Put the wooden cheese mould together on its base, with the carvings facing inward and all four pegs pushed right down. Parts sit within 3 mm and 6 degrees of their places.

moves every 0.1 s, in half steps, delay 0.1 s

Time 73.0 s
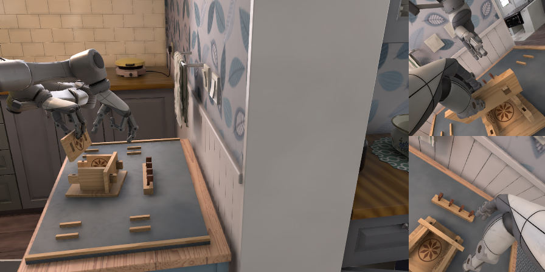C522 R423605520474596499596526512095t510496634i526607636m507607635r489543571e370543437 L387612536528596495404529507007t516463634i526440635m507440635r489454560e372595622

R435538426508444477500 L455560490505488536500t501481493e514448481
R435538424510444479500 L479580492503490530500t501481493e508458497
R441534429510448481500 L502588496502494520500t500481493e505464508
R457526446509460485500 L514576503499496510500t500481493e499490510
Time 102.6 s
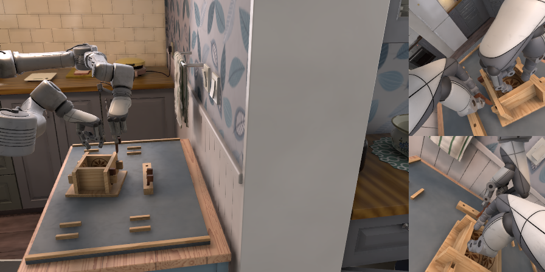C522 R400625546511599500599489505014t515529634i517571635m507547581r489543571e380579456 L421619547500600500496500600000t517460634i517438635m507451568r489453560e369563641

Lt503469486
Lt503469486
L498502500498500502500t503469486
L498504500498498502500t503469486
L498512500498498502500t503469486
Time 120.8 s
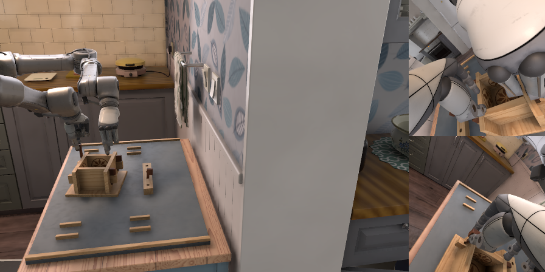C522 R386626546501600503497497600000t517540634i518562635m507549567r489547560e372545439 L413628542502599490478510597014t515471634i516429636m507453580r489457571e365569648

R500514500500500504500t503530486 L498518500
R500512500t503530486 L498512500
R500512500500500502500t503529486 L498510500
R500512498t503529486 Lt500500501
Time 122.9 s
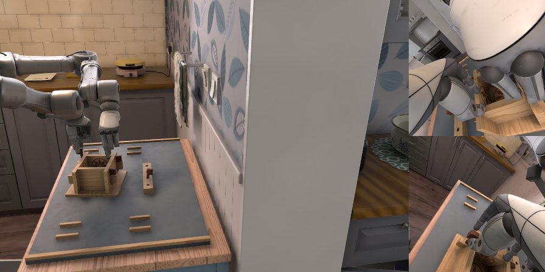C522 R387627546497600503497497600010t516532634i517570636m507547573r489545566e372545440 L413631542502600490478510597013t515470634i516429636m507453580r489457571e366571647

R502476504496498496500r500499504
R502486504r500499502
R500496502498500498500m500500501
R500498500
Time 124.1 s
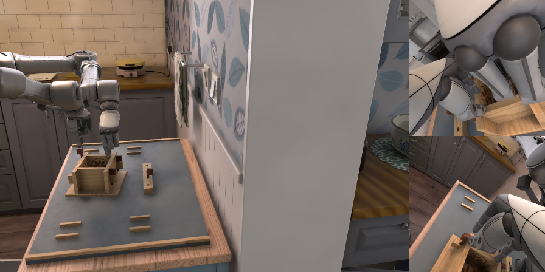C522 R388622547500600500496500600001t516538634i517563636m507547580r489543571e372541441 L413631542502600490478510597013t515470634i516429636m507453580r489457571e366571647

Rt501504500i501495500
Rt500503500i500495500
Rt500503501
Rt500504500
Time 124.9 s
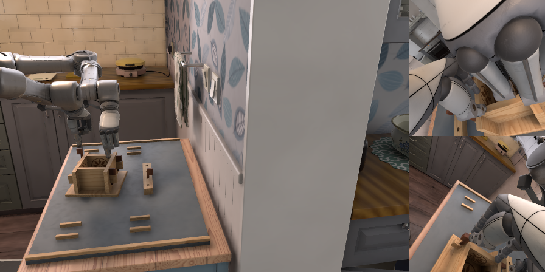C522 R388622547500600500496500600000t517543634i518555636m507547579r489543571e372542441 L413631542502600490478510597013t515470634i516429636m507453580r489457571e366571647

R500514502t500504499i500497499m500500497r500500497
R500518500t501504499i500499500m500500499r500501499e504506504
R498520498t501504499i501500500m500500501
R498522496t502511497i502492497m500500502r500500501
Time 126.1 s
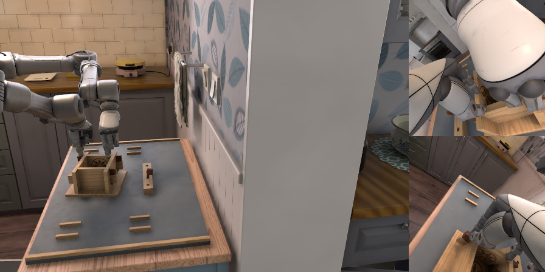C522 R388633546500600500496500600000t518544634i518553635m507547571r489545562e374548442 L413631542503600490478510597013t515470634i516429636m507453580r489457571e366571647

R498534496t504532484r500501499 L498512500
Rt504532484m500501499
Rt504532484
Rt504532484
Rt504532484
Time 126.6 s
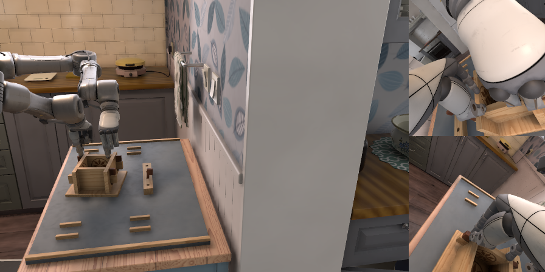C522 R388633547501600501496499600000t518544634i518553635m507548568r489547560e374549442 L413631542503599490478510597013t515470634i516429636m507453580r489457571e366571647

Rt504532484
Rt504532484
R497532494t504532484
R498528496t504532484
R498520496t504532484 L498510500t499504501
R496506498t504532484 L498508500
R496492498t504532484 L498500502t499504500
R496476500t504532484e496476498 L496488502
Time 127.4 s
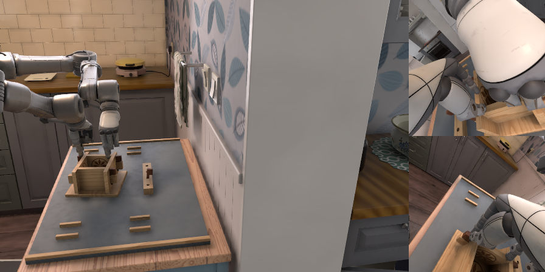C522 R388632546500600500496500600000t518544634i518554635m507548568r489547560e374549442 L413631542502600490478510597013t515470634i516429636m507453580r489457571e366571647

R496468500t504532485 L495478513t499504500
R494472501t504532485 L493468531t500499500
R498484500500504500500t503528487i505473486m500500501 L493470557t500497500
R506492499500512500500t500511494i501492496m500499505r500498504 L494480583
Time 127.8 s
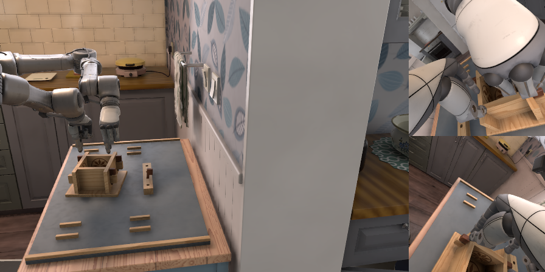C522 R388627546500600500497500600000t518545634i518554635m507548568r489547560e373544442 L413626546503599490478511597016t515473634i516429636m507453580r489457571e364568650

R518498498500524498500t498492499i498510500m500501508r500497507 L494490603e454486565
R528500495500538498500t498485500i498518501m500499510r500499506 L495492613e444484568
R537498492500552498500i498515500m500500506r500499506 L493494615e442488564
R545498490500562498500m500499504r500499505 L493494615e439494560
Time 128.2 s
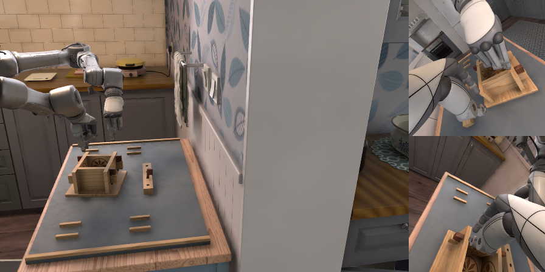C522 R393627546500600500518500598007t516535634i517567636m507547578r489544567e373546440 L412624568503599489478511597014t515471634i516429636m507453580r489457571e354565664

R551494489500568498500 L492492609e446494549
R553498489500568498500r500500501 L493494599e455496538
R553498489498568496500 L495498579e464496527
R551496489498568496500 L497498557
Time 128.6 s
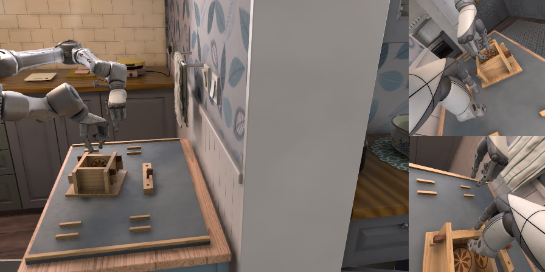C522 R404626544500600499561501579013t515530634i516571635m507547581r489543571e373555438 L411622589503599489478511597014t515471634i516429636m507453580r489457571e341563675

R551498489498568496500 L499498532
R553496489500568496500 L499496512
R551496489498568498500e520504546 L496498502
R551496489498568498500e523498554
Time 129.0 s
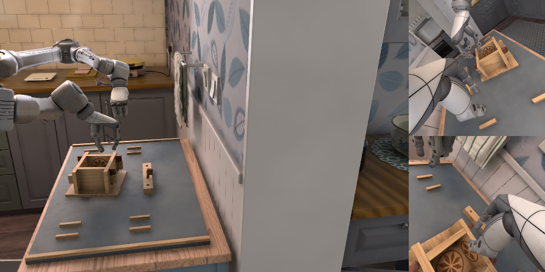C522 R415626542501600498591500541013t515530634i516571635m507547581r489543571e376559443 L411622596502599489478511597014t515471634i516429636m507453580r489457571e337562678

R551494489496568498500e522500560
R553494489496568498500e522504564
R551500487496568500500e520510566
R553492489498568500500e519502573
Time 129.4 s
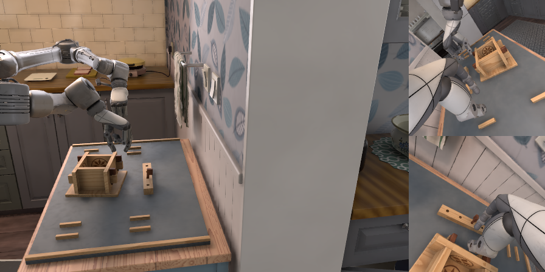C522 R426625540499600496600501494013t515530634i516571635m507547581r489543571e380560454 L410622596502599490478511597014t515471634i516429636m507453580r489457571e337562678

R549500489496568500500e515508573
R551494489496568500500e513506575
R551496489496568500500e512512581
R551492489496568500500e508508584
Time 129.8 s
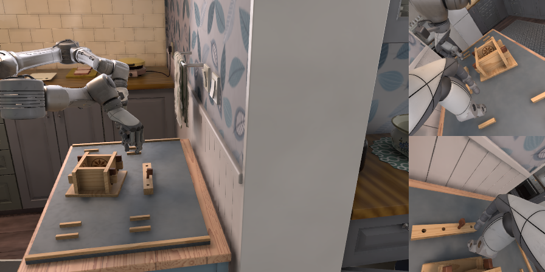C522 R437624538496600496585501448013t515530634i516571635m507547581r489543571e383561468 L410622596502599490478511597014t515471634i516429636m507453580r489457571e337563678

R547502488496566500500
R545508490498568500500
R537522490498564500500 L500498498
R526540494498560502500e490524607
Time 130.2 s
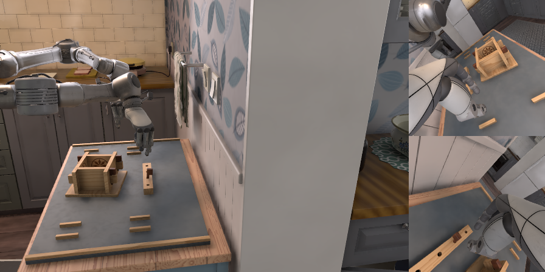C522 R448626536494600497551501414013t515530634i516571635m507547581r489543571e384563485 L410622596502599490478511597014t515471634i516429636m507453580r489457571e337562678

R512546495498550500500e487526594
R502540498498536498500e485530574
R496532496500522500500e489534549
R496516496500512500500
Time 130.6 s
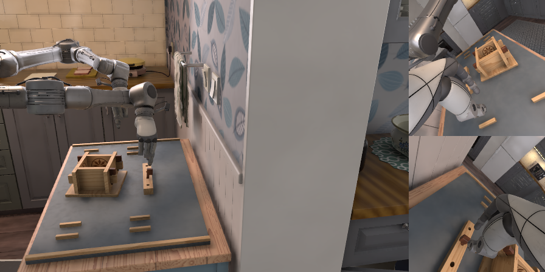C522 R451634535492600498521500402013t515530634i516571635m507547581r489543571e382569502 L411622596502599490478511597014t515471634i516429636m507453580r489457571e337562678

R496508496
hold
hold
hold
hold
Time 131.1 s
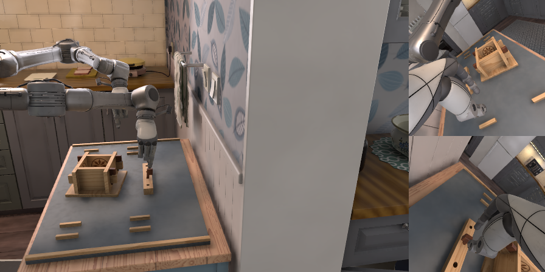C522 R451636535492600498517500402013t515530634i516571635m507547581r489543571e381571505 L411622596502599490478511597014t515471634i516429636m507453580r489457571e337562678

hold
hold
R494496497 L498498496
R493496495 L497498494
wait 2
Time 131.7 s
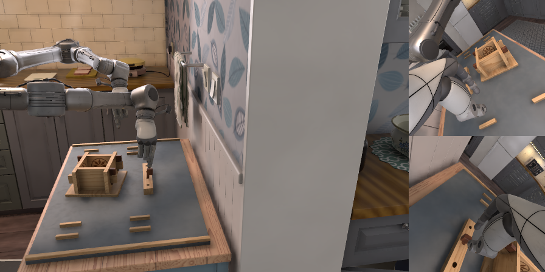C522 R450636535492600498518500402013t515530634i516571635m507547581r489543571e382571504 L411623595502599490478511597014t515471634i516429636m507453580r489457571e337562678

hold
R496506498
R496514498t500501500
R496524498t500504500i500496500
R498528496500498500500 L498498498
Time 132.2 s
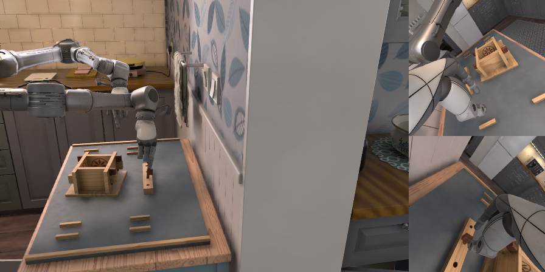C522 R450638535492600498518500402013t515530634i516571635m507547581r489543571e381572504 L410623595502599490478511597014t515471634i516429636m507453580r489457571e337562678

R498528496t500503500i500496500
R496522496t500503500i500496500
R494512497500500500500t500503500i500496500
R496504496t500503500i500496500
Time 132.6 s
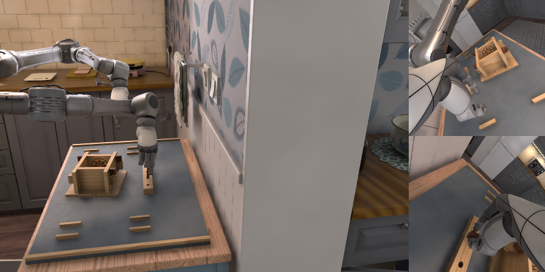C522 R451643535492600498518500402007t516534634i517566635m507547581r489543571e381576506 L411623595502599490478511597014t515471634i516429636m507453580r489457571e337562678

Rt500503500i500496500
Rt500503500i500496500
Rt499500500i500499500
R496496496t501511496i502488495m500500498r500500499
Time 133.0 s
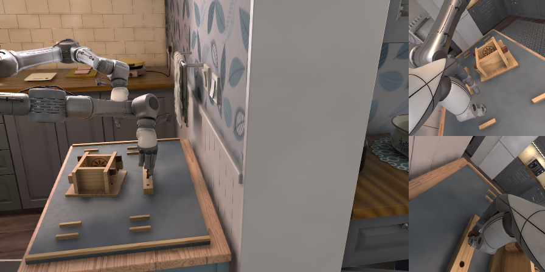C522 R451644535491600498518500402002t516537634i517563636m507547581r489543571e381576506 L410623595502599490478511597014t515471634i516429636m507453580r489457571e337562678

R496490496t502523491i504477490m500500496r500500497
R496482496t504531486i506471485r500500497
R498464498500494500500t503529487m500500497r500500497
R500446500500486500500t504530487m500500497r500500497
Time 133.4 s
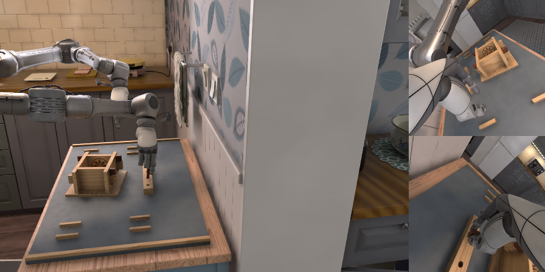C522 R450643535491600498518500402000t517539633i522560635m507547577r489543569e381576506 L410623595502599490478511597014t515471634i516429636m507453580r489457571e337562678

R500430498500472500500t504530487m500500497r500500497e511446465
R498418496502460498500t504530487m500500497r500500497e515436440
R494408497502446498500t504530486m500500497r500501497e511432429
R490410497502438500500t504530486m500500497r500501497e505434423
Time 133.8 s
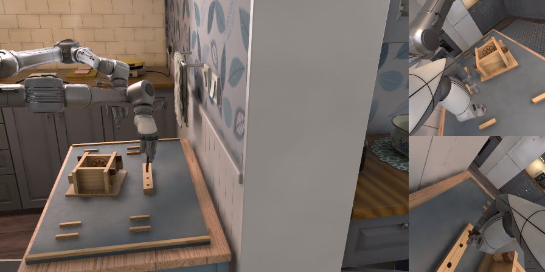C522 R451630535493600496536499407000t517538634i517560635m507547573r489543565e383565497 L411623596502599490478511597014t515471634i516429636m507453580r489457571e337562678

R479424494502434500500t504530487m500500497
R469444491502432500500t504530487m500500497r500501498
R453468486502432500500t504530487m500501497
R440484485504432500500t504530487r500501499e485478399
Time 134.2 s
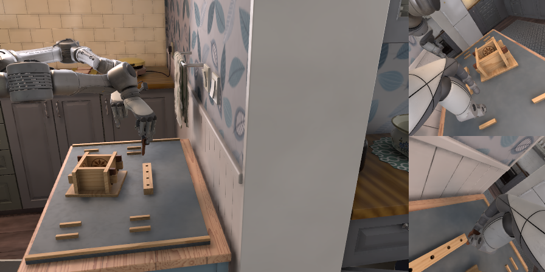C522 R448614534496600494574499433000t517539634i517560635m507547570r489545562e384552478 L410623596502599490478511597014t515471634i516429636m507453580r489457571e337562678

R434496484504432502500t504530487r500502499
R432498482504432502500t504530487
R430500482504434502500t504530487
R430500482502434502500t504530487
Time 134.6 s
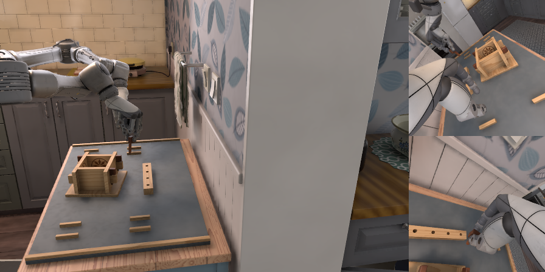C522 R435612531499600494597499476000t517539634i517560635m507548568r489547560e379548456 L410622595502599490478511597014t515471634i516429636m507453580r489457571e337562678

R432502482502432502500t504530487e464500413
R432500482504432502500t504530487e460498419
R432500482504432504500t504530487e456498420
R432500482502432504500t504530487
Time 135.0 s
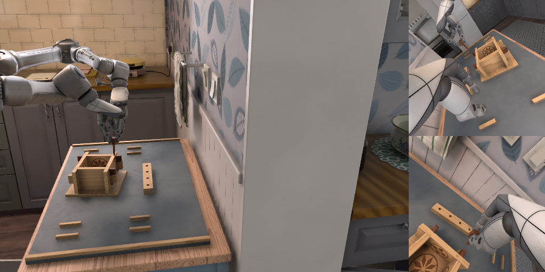C522 R421612528502600495597499524000t517539634i517560635m507548568r489547560e372548438 L410622595502599490478511597014t515471634i516429636m507453580r489457571e337562678

R432502482502432504500t504530487
R434502482502432504500t504530487 L498498496
R434500482502432504500t504530486 L499498488
R434500484502432504500t504530486e462470463 L499498472
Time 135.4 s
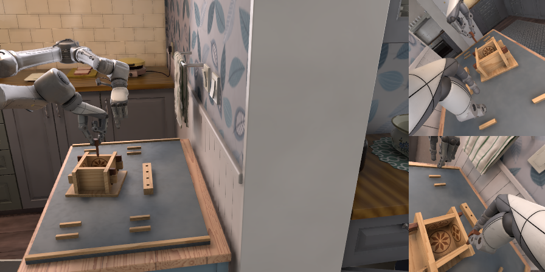C522 R407612525502600497574500567000t517539634i517560635m507548568r489547560e363547424 L410623595502599490478511597014t515471634i516429636m507453580r489457571e337562678

R434500484502434504500t504530487 L499500446
R434502484502434504500t504530487 L501502422
R442512485502436504500t504530487 L503502399
R453520488500440504500t504530487e498490500 L502502387e563506444
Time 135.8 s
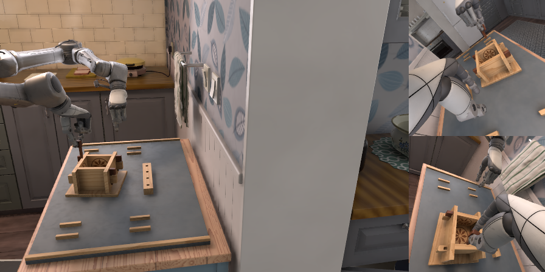C522 R394612522502600499535500594000t517539634i517560635m507548568r489547560e355541417 L411623585502599490478510597014t515471634i516429636m507453580r489457571e343563674

R469528493500452504500t504530486 L501502381
R482530496500466504500t504530486 L503502381
R490522499500480504500t504530486 L503502381
R496510500t504530487 L501502381e561508420
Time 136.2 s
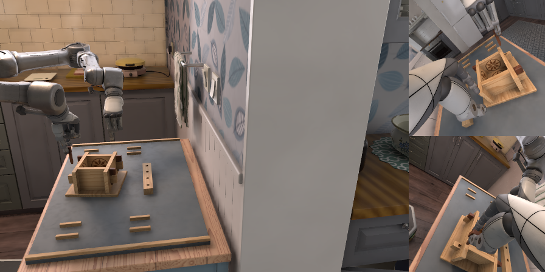C522 R387618520501600500500500600000t517539633i517560635m507548568r489547560e355541418 L412624561502600490478510597014t515471634i516429636m507453580r489457571e356565661

Rt504530487 L499502384
Rt504530487 L501500383
Rt504530486 L502502387
Rt504530486 L502502395
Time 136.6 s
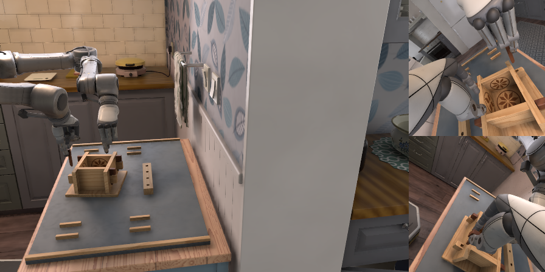C522 R386619520500600500497500600000t517539634i517560635m507548568r489547560e356542418 L413624537502600490478510597014t515471634i516429636m507453580r489457571e368566644

Rt504530486 L502500413
Rt504530486 L500500434
Rt504530487 L500500462
Rt504530487 L500500482
